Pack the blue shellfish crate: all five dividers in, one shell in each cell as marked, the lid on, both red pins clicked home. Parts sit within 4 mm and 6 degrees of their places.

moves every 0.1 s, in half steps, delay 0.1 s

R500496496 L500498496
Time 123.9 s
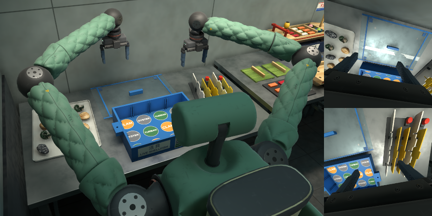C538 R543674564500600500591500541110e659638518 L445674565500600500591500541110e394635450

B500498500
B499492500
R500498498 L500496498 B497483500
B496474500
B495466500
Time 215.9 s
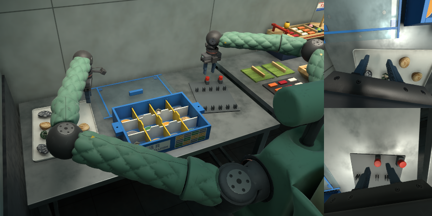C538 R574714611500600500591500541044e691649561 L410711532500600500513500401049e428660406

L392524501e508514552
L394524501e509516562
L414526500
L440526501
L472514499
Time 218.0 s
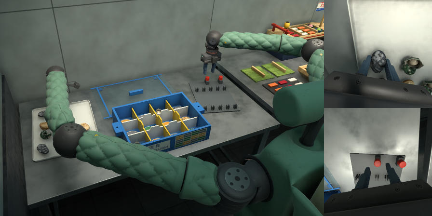C538 R574714611500600500591500541044e691649561 L379732532500600500513500401038e429668415

L502472498
L508446498
L536430496500498500500
L568430493500496500500e502478492
L594442490500494500500e499478482
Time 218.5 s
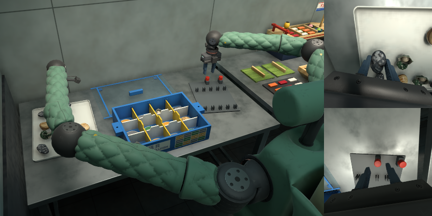C538 R574714611500600500591500541044e691649561 L383722532500600500514500401038e429665413

L606454487500492500500e499482478
L611468487500490500500e499488480
L612474489500490498500
L614476489500490498500
L614478489498492498500
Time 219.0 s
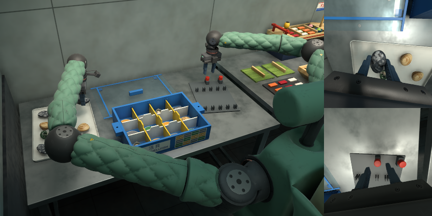C538 R574714611500600500591500541044e691649561 L409713529499600500521501402038e428660403

L615478487498492498500e502490502
L615480487500490498500e502488504
L611482487500490500500e502490508
L615484487500490500500e503494514
L614486489500492498500e505490520
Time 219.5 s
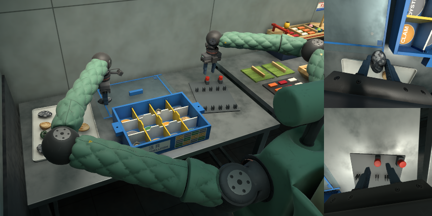C538 R574714611500600500591500541044e691649561 L438709525499600500529500404038e428658399

L614488489500492498500
L614490489500490498500
L615490487500490500500
L613494487500492500500e508486534
L610498489498492498500e510484542
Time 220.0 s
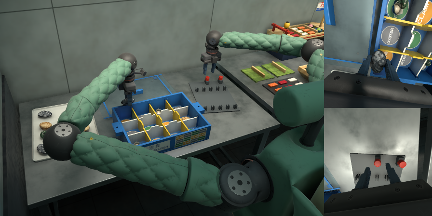C538 R574714611500600500591500541044e691649561 L469707522499600500538501407038e429654401

L590502492498494498500e508490538
L564508493e506498532
L532506496
L514502497
hold
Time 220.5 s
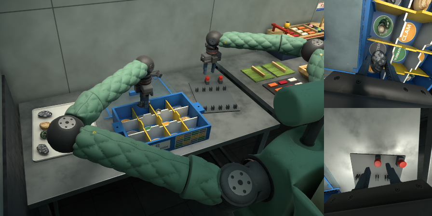C538 R574714611500600500591500541044e691649561 L483709520500600499540499408038e430653406

hold
L502522500502498500500
L502550500
L502576498500498500500e497530518
L502584500e497528518
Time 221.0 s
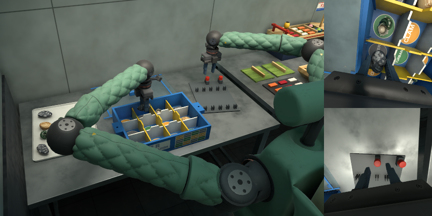C538 R574714611500600500591500541044e691649561 L483718521500600500541500409038e429656406

L502572500
L502554498
L504524498
L504510498500500502510
L502500500500500502509
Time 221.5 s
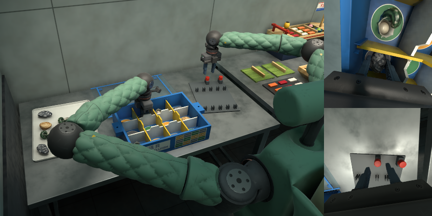C538 R574714611500600500591500541044e691649561 L483731520500600500541500409038e428661407

L502498500500500500500
hold
hold
hold
L502468500
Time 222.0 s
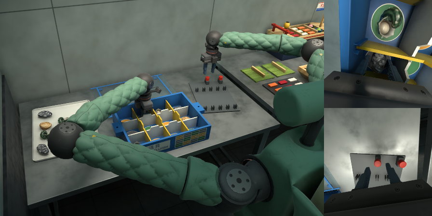C538 R574714611500600500591500541044e691649561 L483731521500600500541500409047e428661407

L502438500
L502408500e508466508
L504394498e510460508
L504382498e510460508
L496388498e508466504
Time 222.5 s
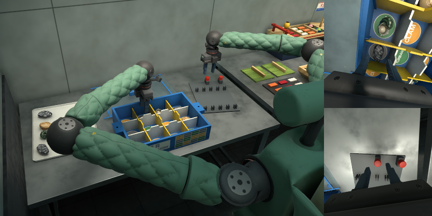C538 R574714611500600500591500541044e691649561 L483712521500600500542500409047e429654406

L458418496e504480492
L419462490500502500504
L393494487500504500500
L385508485500504500500
L387516487500504500500e493522478
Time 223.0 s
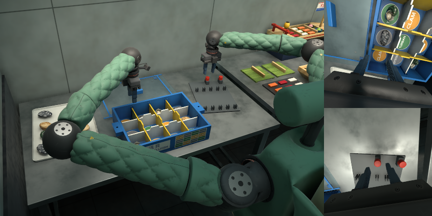C538 R574714611500600500591500541044e691649561 L463700519501600500539500408051e428654397

L389516487500504502500e493520476
L389516487500506502500e495518484
L389520487500506502500e495520488
L387522487e496520494
L387522487500504502500e496520498
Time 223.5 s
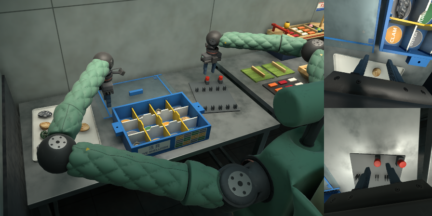C538 R574714611500600500591500541044e691649561 L436705516500600500536500407051e427658390

L391524487500504502500e496518504
L391526489500504502500e498514510
L389526489500504502500
L393528487500506500500
L393528487
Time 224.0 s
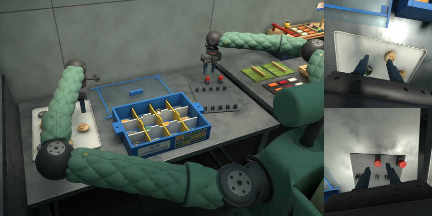C538 R574714611500600500591500541044e691649561 L407712513500600500532499405051e426662388

L397532487502504502500e499510526
L417534490
L444526493500502502500
L472514497
hold
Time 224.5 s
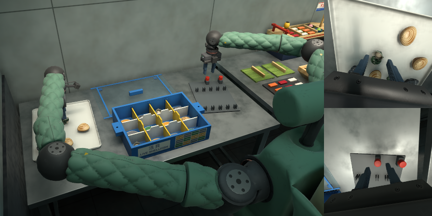C538 R574714611500600500591500541044e691649561 L386721511501600500529499404051e426665390

L502496500
hold
L504500498
L504520498
L502542496500498500497
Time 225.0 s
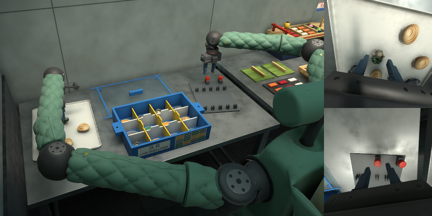C538 R574714611500600500591500541044e691649561 L385723511500600500529500404051e425666390

L502546496500496500500
L502536498500498500497
L504518500
L504508498500500502497
hold
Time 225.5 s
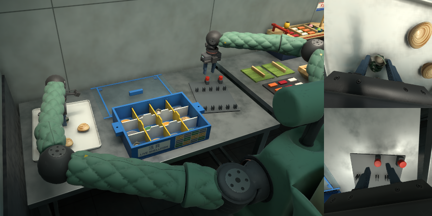C538 R574714611500600500591500541044e691649561 L385732511500600500531500405042e425669390

L502498498500500500497
hold
L502496500500500500497
L502490500
L504470498502500500497e501492518
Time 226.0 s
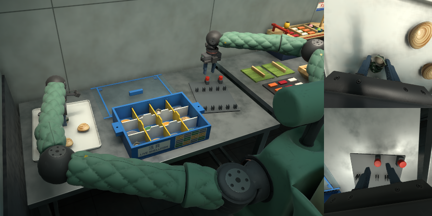C538 R574714611500600500591500541044e691649561 L385732511500600500531500405038e425669390

L508444498502498500497e503482514
L536428496500492500497e504478504
L566426495500482500497
L590440492500466500497
L600456489500448500497
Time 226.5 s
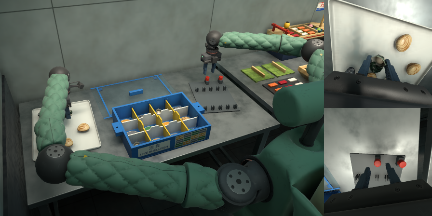C538 R574714611500600500591500541044e691649561 L394719510500600500539500408037e425665387

L606468491498440500497e502490494
L606474491498438500497e502488498
L606476491500440500497e502488498
L610480489500438498500
L610480491500438498497
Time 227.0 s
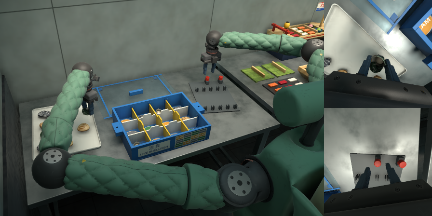C538 R574714611500600500591500541044e691649561 L420712508499600500580501440037e426663381

L610484491500438498500
L610484491500438498500e503486516
L612486491500438498500e503482520
L614486491500438500500e503480524
L612488489500440500500
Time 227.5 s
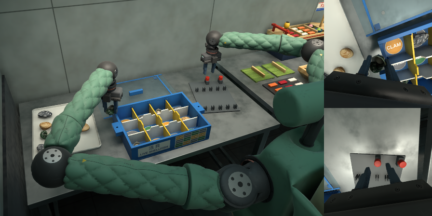C538 R574714611500600500591500541044e691649561 L450708505499600500600501496037e426660380

L612490489500440498500
L610490491500440498500
L614490491500438498500e506476542
L614490491500438500497e508470548
L614492491500438500500e508470550
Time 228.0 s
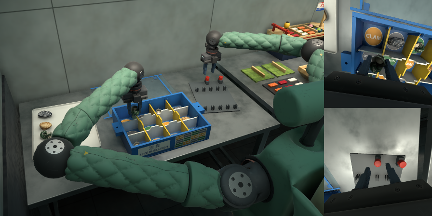C538 R574714611500600500591500541044e691649561 L475707502500600500590500544037e427656385

L612492491500438498500e511470554
L614492491500438498500e513466557
L614494489500438498500e515464561
L614496489500440500500e517462567
L614496491500438500500e521460573
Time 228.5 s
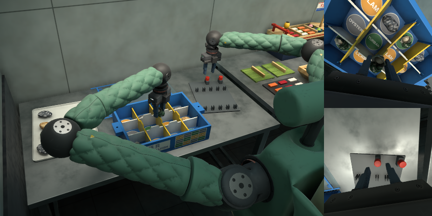C538 R574714611500600500591500541044e691649561 L507706500500600500549500587037e431645399

L612498491500440498500e525458573
L614500491500438498500
L610500491500438500500
L606502491500442500500
L590508492500460498500e535466570
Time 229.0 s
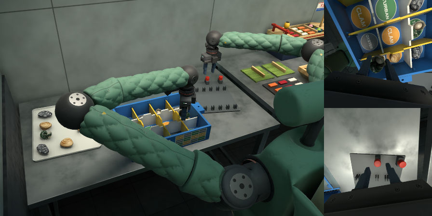C538 R574714611500600500591500541044e691649561 L532707497499600500503500600037e437635413

L566512493500482498500
L534506494
L512500497
hold
hold
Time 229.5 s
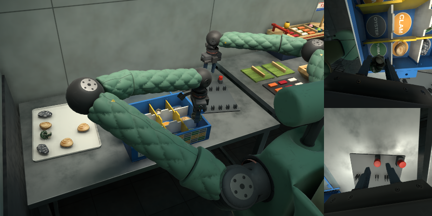C538 R574714611500600500591500541044e691649561 L543709496500600499490501599037e443629424

hold
hold
L500498498
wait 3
L500522500
L498552500502498500500
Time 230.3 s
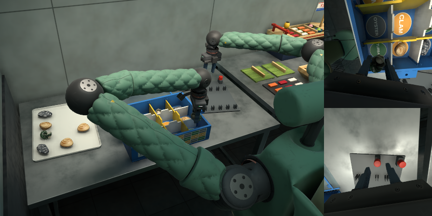C538 R574714611500600500591500541044e691649561 L543709496500600499490501599037e443630424

L500578500
L500584498e496540534
L502574498e500534534
L502552498
L502528498
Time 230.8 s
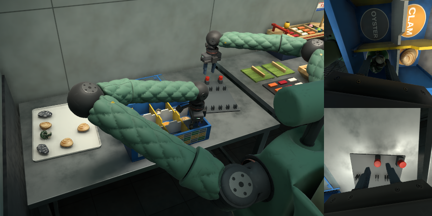C538 R574714611500600500591500541044e691649561 L542727497500600500489500599037e442637430

L500510498500500500508
L500502498
hold
hold
hold
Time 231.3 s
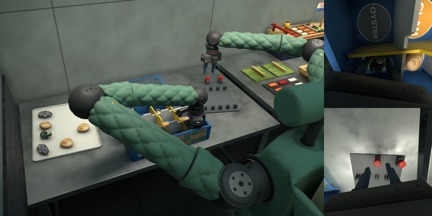C538 R574714611500600500591500541044e691649561 L542731497500600500489500599045e441639431

hold
L502470498
L502440498
L502410498e507464478
L502392498e509456474
L502384500e509458474
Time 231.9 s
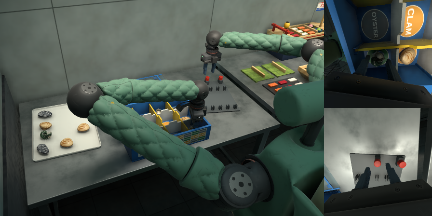C538 R574714611500600500591500541044e691649561 L542721497500600500489500599045e442635427

L494388498e505466470
L460422492
L419456486500502500513
L393488479
L387502477500502500500e460556412
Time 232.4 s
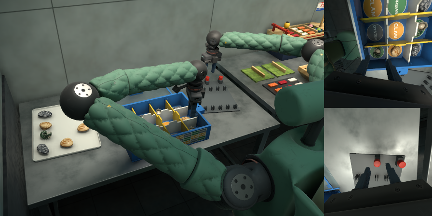C538 R574714611500600500591500541044e691649561 L532699495501600500490500600055e437632408

L385508479500502502500e466554414
L389508481500504502500e472554421
L391508481e476554425
L391510481e481554429
L387512479500502502500e485554431
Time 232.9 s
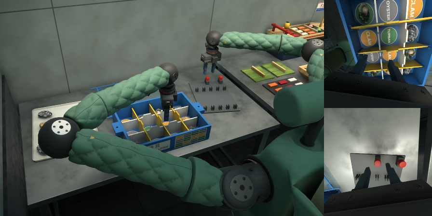C538 R574714611500600500591500541044e691649561 L502701490501600500492500600058e429647384

L389512479500504502500e489548436
L387512479
L389512481500502502500
L387514481500502502500
L389514481500504502500
